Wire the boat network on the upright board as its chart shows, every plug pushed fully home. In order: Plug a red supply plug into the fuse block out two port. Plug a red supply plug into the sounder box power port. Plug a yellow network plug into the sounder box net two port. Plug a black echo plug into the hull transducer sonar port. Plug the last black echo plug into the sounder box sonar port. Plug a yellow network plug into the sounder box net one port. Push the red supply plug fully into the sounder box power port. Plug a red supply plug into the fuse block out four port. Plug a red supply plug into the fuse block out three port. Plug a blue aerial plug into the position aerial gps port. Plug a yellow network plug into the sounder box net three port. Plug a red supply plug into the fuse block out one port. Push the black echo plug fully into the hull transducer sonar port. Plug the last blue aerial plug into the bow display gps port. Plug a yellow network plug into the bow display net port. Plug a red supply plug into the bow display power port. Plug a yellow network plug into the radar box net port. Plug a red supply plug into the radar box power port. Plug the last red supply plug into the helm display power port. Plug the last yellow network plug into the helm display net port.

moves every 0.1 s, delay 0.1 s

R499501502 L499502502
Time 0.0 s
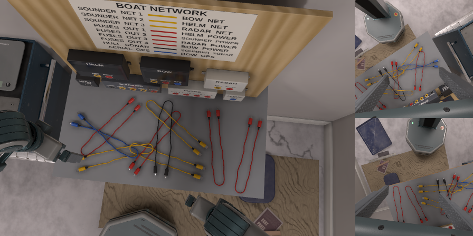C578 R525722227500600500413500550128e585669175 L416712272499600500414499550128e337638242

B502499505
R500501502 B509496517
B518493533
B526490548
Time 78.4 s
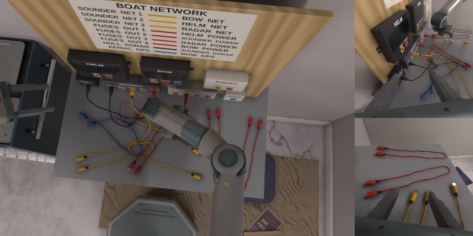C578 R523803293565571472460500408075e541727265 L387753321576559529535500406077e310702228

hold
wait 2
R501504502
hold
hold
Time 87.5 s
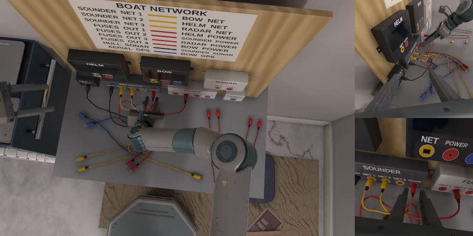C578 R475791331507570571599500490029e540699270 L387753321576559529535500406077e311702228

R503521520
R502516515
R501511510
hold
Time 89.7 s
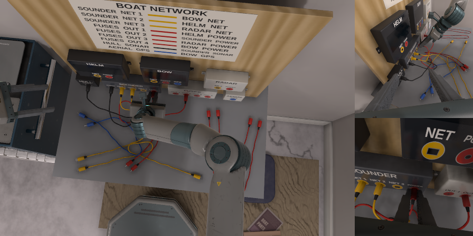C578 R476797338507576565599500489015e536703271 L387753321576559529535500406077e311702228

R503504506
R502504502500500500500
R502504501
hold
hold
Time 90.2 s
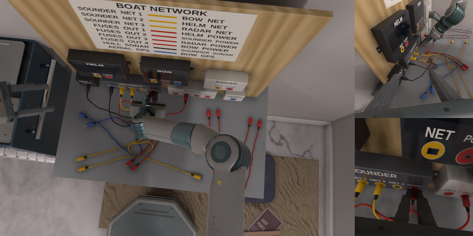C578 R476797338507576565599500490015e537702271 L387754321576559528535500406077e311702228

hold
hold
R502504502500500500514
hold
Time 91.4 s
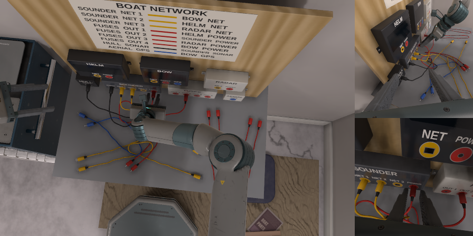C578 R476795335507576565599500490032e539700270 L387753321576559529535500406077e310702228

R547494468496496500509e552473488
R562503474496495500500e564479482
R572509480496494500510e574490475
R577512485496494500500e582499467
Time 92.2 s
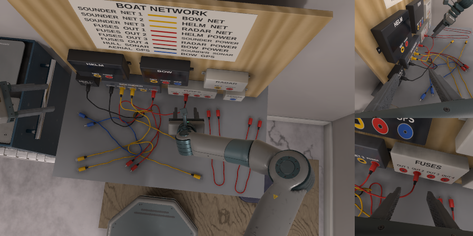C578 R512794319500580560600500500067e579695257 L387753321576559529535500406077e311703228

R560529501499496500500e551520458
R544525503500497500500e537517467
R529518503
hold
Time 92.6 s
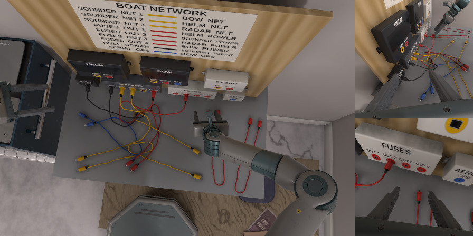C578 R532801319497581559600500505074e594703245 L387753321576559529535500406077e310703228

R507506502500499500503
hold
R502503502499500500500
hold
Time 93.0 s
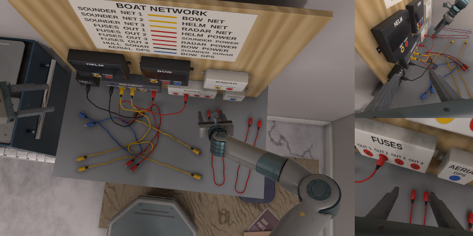C578 R536803319496580559600500507077e597705243 L387753321576559529535500406077e311703228

hold
hold
R501507503500500500460
R501512505500500500460
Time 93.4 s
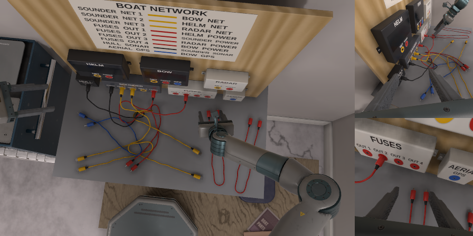C578 R536804319496581559600500506077e596705243 L387753321576559529535500406077e311703228

R501522507500500500460
R502528509500500500487e500512498
R502531508
R502529507
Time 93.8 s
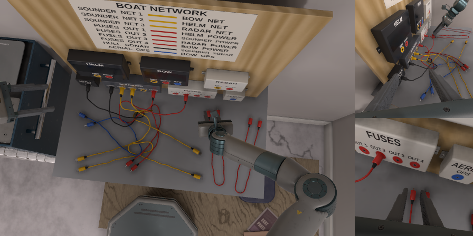C578 R536808320496581559600500506031e595708244 L387753321576559529535500406077e311703228

R502523504
R501517502
hold
hold
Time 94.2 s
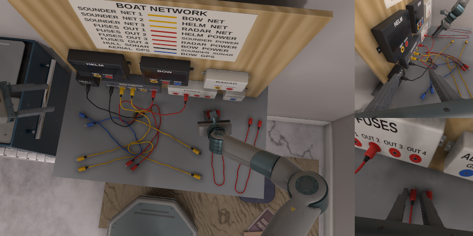C578 R536815322496581559600500506031e593713245 L387753321576559529535500406077e311703228

hold
R501504502500499500469
hold
hold
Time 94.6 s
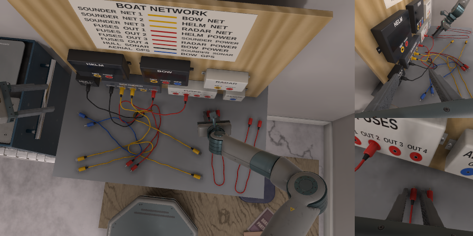C578 R536816322496580559600500507018e593714245 L387753321576559529535500406077e311703228

R502504501499500500500
R501500501
R501492501
R499478498499502500500e512478494
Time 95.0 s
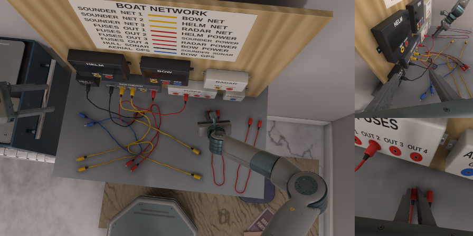C578 R536816322496581559600500507015e593713245 L387753321576559529535500406077e311703228

R497461495499505500500e513469494
R493452495499509500500e510464497
R490450501500512500500e504467501
R490463510500513500500e495476507
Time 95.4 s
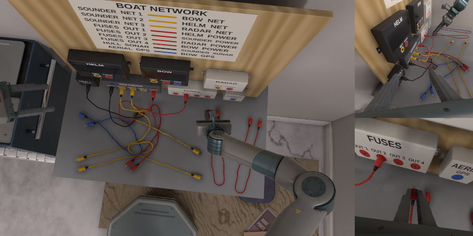C578 R534803320499581559600500501015e594707245 L387753321576559529535500406077e311703228

R493482519500510499500e491486509
R498499522500507499500e492496507
R501508519e495500504
R502509512
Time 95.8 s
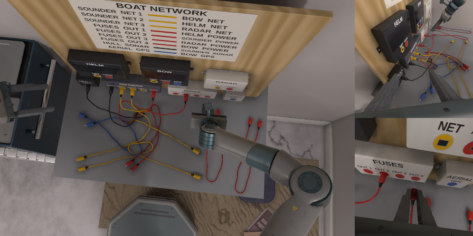C578 R532797325506581559600500490015e590702249 L387753321576559529535500406077e311703228

R502507507
hold
hold
hold
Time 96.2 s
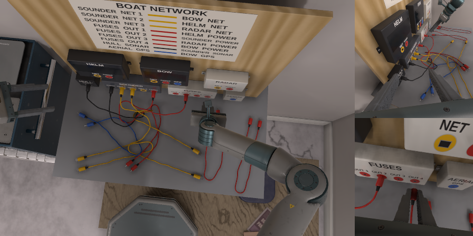C578 R532798327507580559599500489015e588704250 L387753321576559529535500406077e310703228

hold
R501502504
R501502508500499501500
R502501512
R502501515
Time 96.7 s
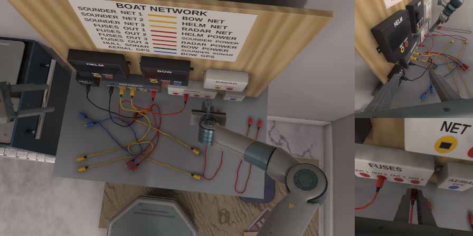C578 R532798328506580559599500490015e588704250 L387753321576559529535500406077e310703228

R502502516
R502502516
R502503515
R503503514
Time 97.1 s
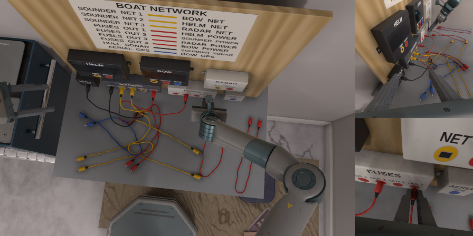C578 R532798331506581559599500490015e587704251 L387753321576559529535500406077e311703228

R503503513
hold
hold
hold
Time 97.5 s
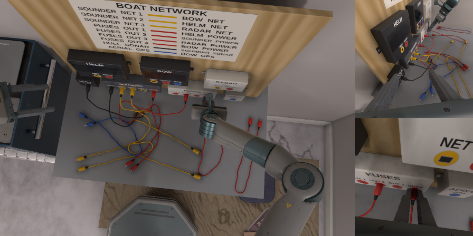C578 R532798333505581558599501490015e586704251 L387753321576559529535500406077e311703228

R502503504
R501503501500500500500e508491495
R501503500e508491495
Re509492494
hold
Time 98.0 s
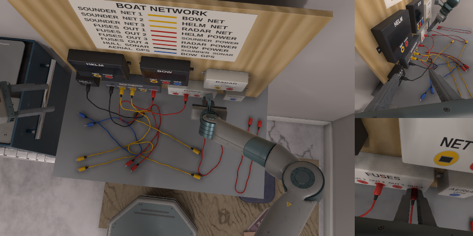C578 R532798333506581558599500490015e586703252 L387753321576559529535500406077e311703228

hold
hold
hold
R501503501500500500514
hold
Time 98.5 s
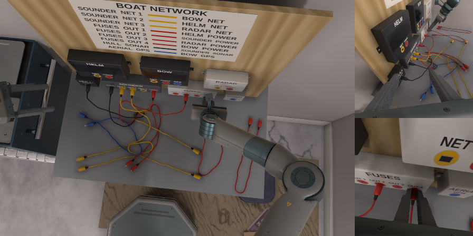C578 R532798333506581559599500490015e586703252 L387753321576559529535500406077e310703228

hold
hold
R501499499
R501494495
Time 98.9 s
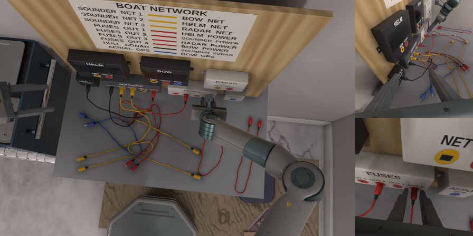C578 R532798332506581559599500490029e586703251 L387753321576559529535500406077e310703228

R502486488499500500500
R505478478499500500503
R516480471499501500511e531477476
R531490465498503500500e538483468
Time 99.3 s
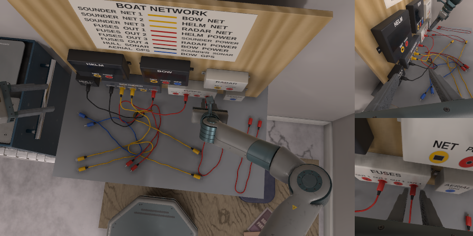C578 R534791326506581558599500490040e591699248 L387753321576559528535500406077e311703228

R548504467498505500511e544491460
R561517473498507500500e545498456
R570524480499507500512e543503454
R574527485499508500500e540503454
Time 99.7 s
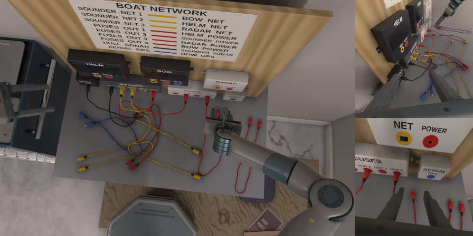C578 R548793317509582557599500484063e600698240 L387753321576559529535500406077e311703228

R575527487500508500510e538507452
R572525488501507500500e535505453
R562521490501506500503
R546517491501505499500
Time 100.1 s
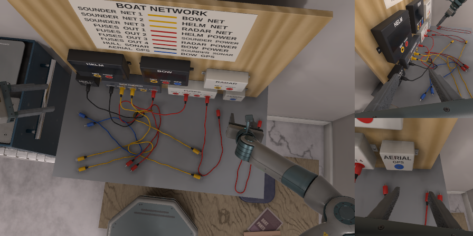C578 R571800313513581557597500476076e610701229 L387753321576559529535500406077e311703228

R530512495e519506470
hold
hold
hold
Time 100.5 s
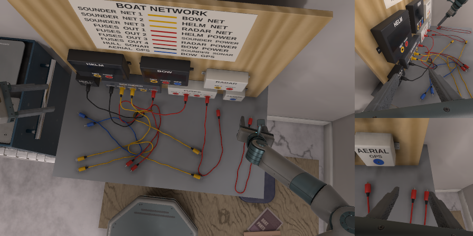C578 R580803310516581557596500473076e614704222 L387753321576559529535500406077e311703228

R502503501500500500500
R501503501
R501503502500500500460
R502507503500500500460
R503512505500499500470
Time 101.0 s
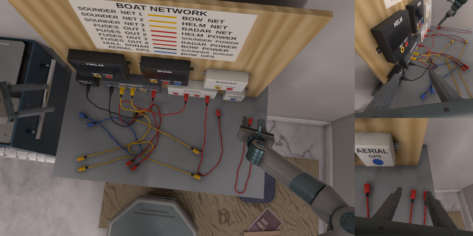C578 R580803310516581557596500473046e614704222 L387753321576559529535500406077e311703228

R504521508
R504528509
R503531508e500510498
R502530506
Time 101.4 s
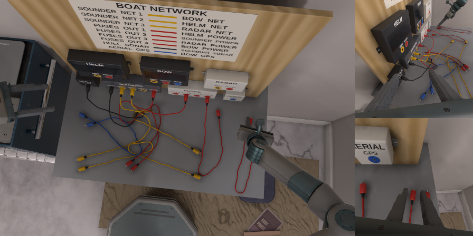C578 R581811313515581557597500474032e612709224 L387753321576559529535500406077e311703228

R502523504
R502517502
R501510502
hold
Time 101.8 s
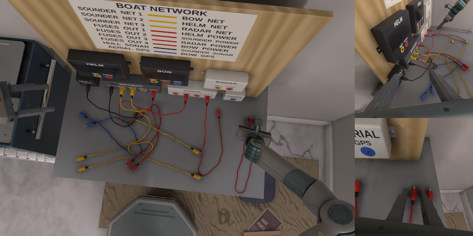C578 R582816313515581557597500474032e611712225 L387753321576559529535500406077e311703228

hold
hold
R501503501499500500469
hold
hold
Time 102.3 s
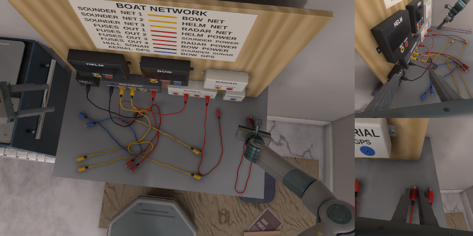C578 R582816313515581557597500474015e610712226 L387753321576559529535500406077e311703228

hold
R501500501
R501494501
R495484502500499500500
R486473502
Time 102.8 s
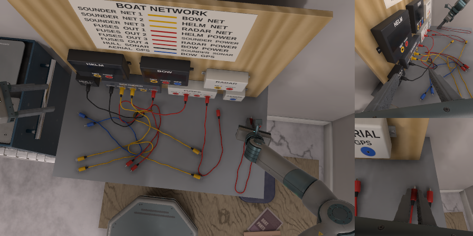C578 R582815313516581557597500474015e611711226 L387753321576559529535500406077e311703228

R470467503499497500500e507476495
R454467504499497501500e500478504
R441470507499495500500e492478515
R434474508499495500500e486482521
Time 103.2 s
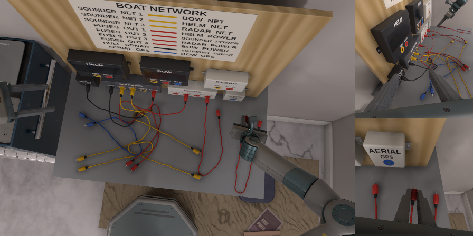C578 R571804314514581557597500477015e611706227 L387753321576559529535500406077e311703228

R430477510499495500500e481487525
R429478510499495500500e478487527
R427482511500495500500e473490530
R427487512501494500500e469495531
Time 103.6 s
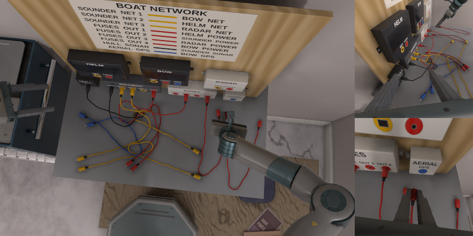C578 R546795317510581557599500483015e600702240 L387753321576559529535500406077e311703228

R430493516501494500500e466498531
R438500520501495500500e465502529
R452507523501496500500e469503524
R469514525
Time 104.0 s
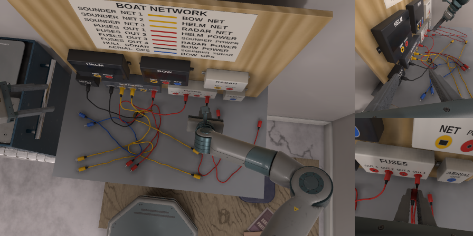C578 R527793321507581559599500488015e590703248 L387753321576559529535500406077e311703228

R484517522
R495516517
R500512511
hold
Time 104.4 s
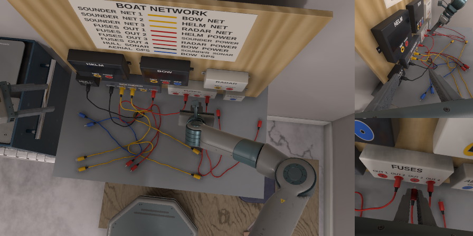C578 R521797327507580559599500489015e582706254 L387753321576559529535500406077e311703228

hold
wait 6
R502502501
hold
hold
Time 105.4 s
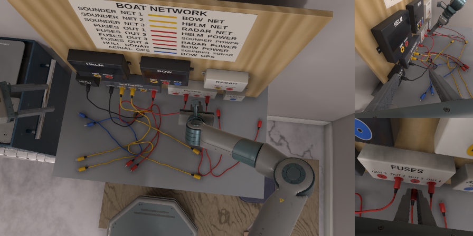C578 R521798328506580559599500490015e582707254 L387753321576559529535500406077e310703228

hold
hold
R501502505
R501502509
R501502513
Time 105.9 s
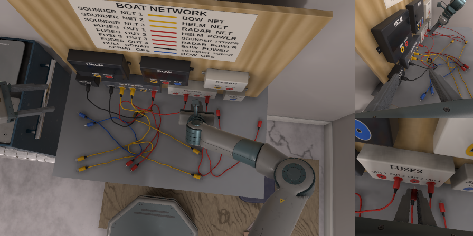C578 R521798328506580560599500490015e582707254 L387753321576559529535500406077e311703228

R501502516
R502502517
R502502517e503493499
R503503515e503493499
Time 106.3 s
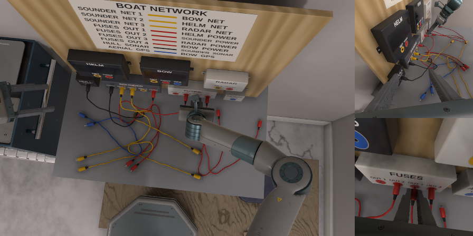C578 R521798332506580559599500490015e580707255 L387753321576559529535500406077e311703228

R503503515501500500500e503493499
hold
hold
hold
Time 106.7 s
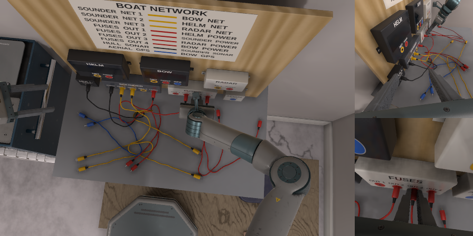C578 R521798334506581559599500490015e579706256 L387753321576559529535500406077e311703228

hold
R502503505
R502503501501500500500
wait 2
R501503501
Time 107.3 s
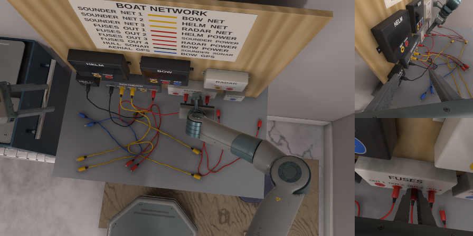C578 R521798334506580559599500490015e579707256 L387754321576559528535500406077e311703228

hold
hold
hold
R501503501500500500514
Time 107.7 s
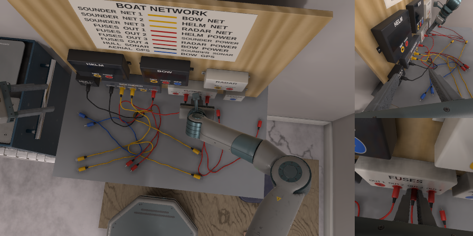C578 R521798334506580559599500490015e579707256 L387753321576559529535500406077e310703228

hold
hold
hold
R501499499
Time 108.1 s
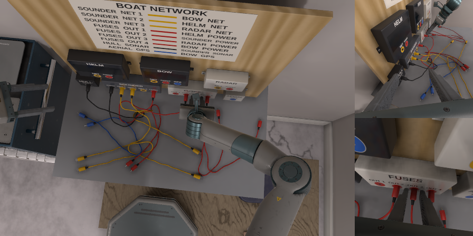C578 R521798334506580560599500490029e580707255 L387753321576559529535500406077e310703228

R501494495
R497485488499499500500
R491477479498498500500e516475492
R477476474497494500505e510472496
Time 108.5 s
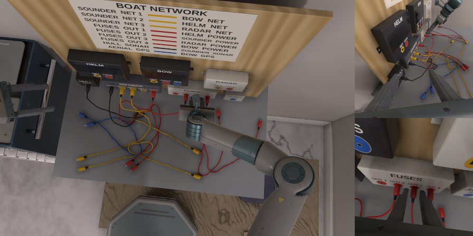C578 R521795331506580559600500490029e581706255 L387753321576559529535500406077e310703228

R459482472495489500500e498476503
R442493476493484500505e484481511
R428500483492480500500e470485518
R421505491492478499505e460487522
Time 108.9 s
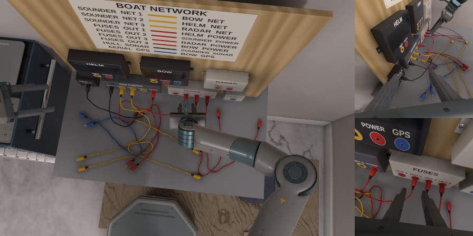C578 R507789322499583556600500502039e580700256 L387753321576559529535500406077e311703228

R418506497493476499500e453488523 Le491493484
R416507500494475499506e448490523
R416506501495475499500e448492520
R416506502496475499505e446493518
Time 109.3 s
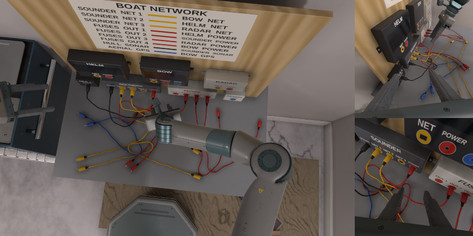C578 R481790321487587547596499528050e564698264 L387753321576559529535500406077e311702228

R416505502498475500500e446495515
R416506502499475501506e444498513
R415505502501475501500
R415506501502475502505
